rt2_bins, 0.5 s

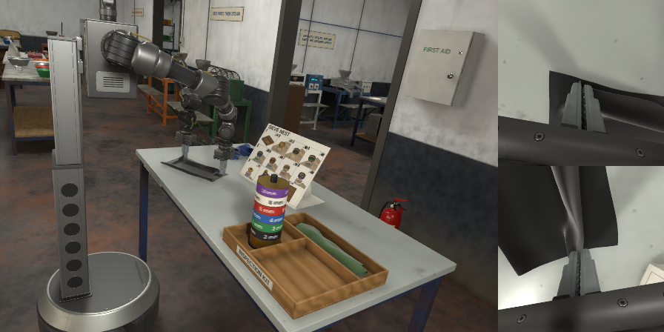R 557 -92 30, 0 0 -100, 85 52 0, 2. L 446 170 30, 0 0 -100, 51 -86 0, 2. Base. Camera -119 -1567 654, 46 82 -34, 89 -45 12

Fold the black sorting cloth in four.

0 110 117 152 128 128 128 255 105 114 162 128 128 128 254 128 128 128
